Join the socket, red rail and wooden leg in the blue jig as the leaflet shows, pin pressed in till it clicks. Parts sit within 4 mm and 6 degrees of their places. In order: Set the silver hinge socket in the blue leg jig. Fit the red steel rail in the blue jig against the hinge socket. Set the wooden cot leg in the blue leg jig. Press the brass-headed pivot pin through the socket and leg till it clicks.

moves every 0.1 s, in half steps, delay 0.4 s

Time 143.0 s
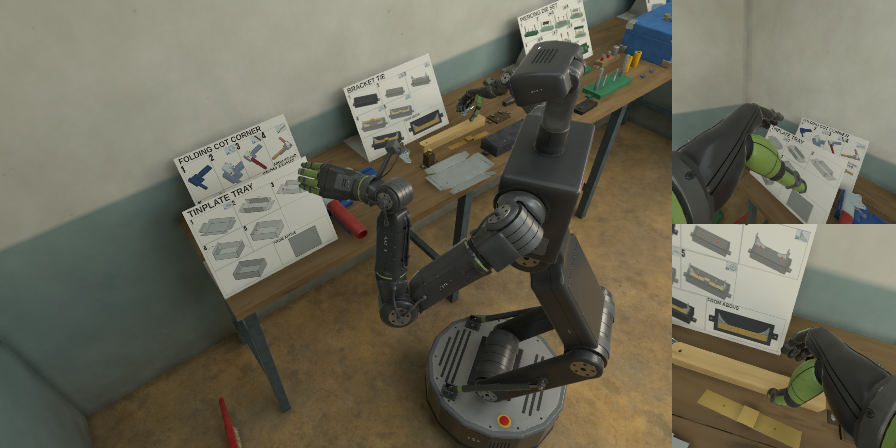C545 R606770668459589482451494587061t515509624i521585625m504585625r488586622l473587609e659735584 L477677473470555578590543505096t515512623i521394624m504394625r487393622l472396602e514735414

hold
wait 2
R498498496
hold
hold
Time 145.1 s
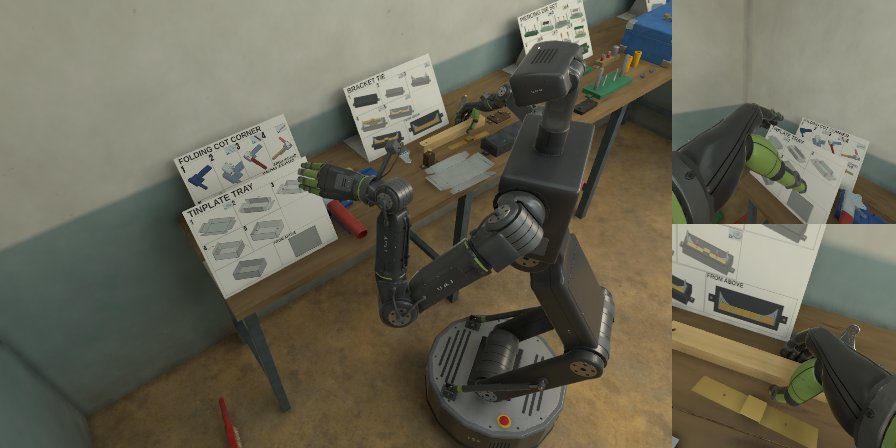C545 R604783666459590482450495586051t515514624i521580625m504580625r488581622l473583610e656740582 L477677473469555578590543505096t515512623i521394624m504394625r487393622l472396602e514735414

Rt500512500i500488500m500488500r500488500l500490500
Rt500510500i500488500m500488500r500488500l500490499
Rt500499500i500499500m500500499r500497500l500493500
Rt501513496i500495498m500498498r500498499
Rt502528491i499490496m500496497r500496499l500498500
Rt503535487i499485495m500493497r500496499l500498499
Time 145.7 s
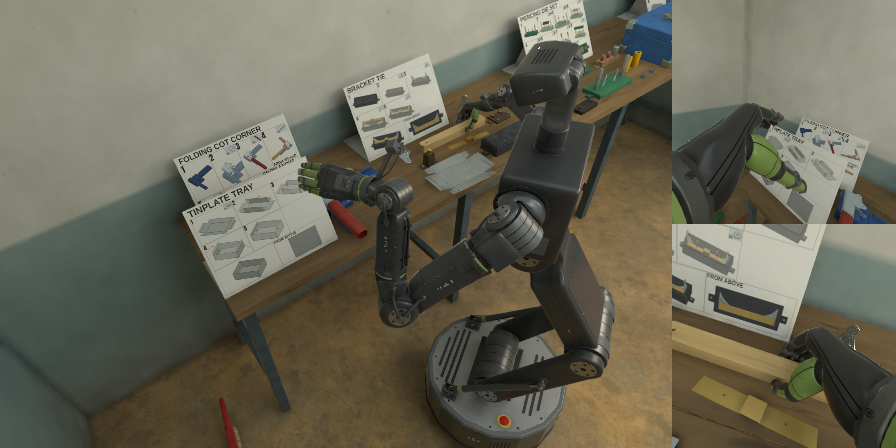C545 R604783666459590482450495586032t515522625i521569626m504569626r488569622l472572610e656740582 L477677473469555578590543505096t515512623i521394624m504394625r487393622l472396602e514735414

Rl500497499
Rt503533488i500483495m500491498r501495498
hold
hold
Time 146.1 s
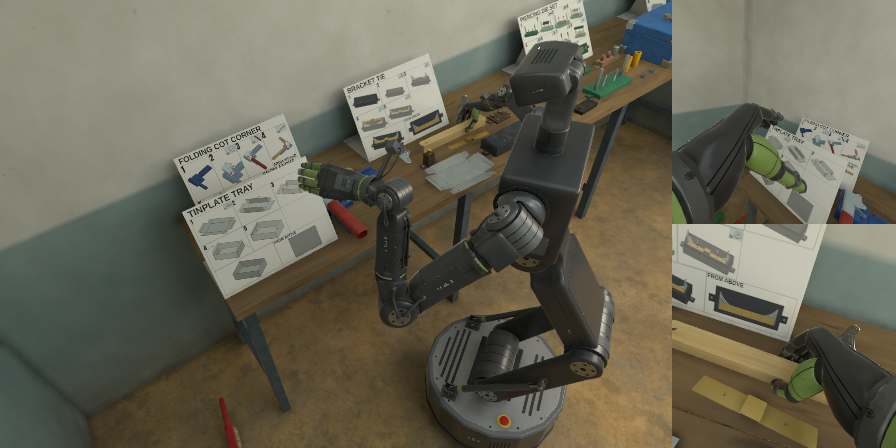C545 R604783666460590482450495586030t515523624i521568625m504568625r487568622l472568609e656740582 L477677473470555578590543505096t515512623i521394624m504394625r487393622l472396602e514735414

Rr500496499l501498500
R501494497
R501484497498498505500
R504468498495496509500
R511444500494496511500
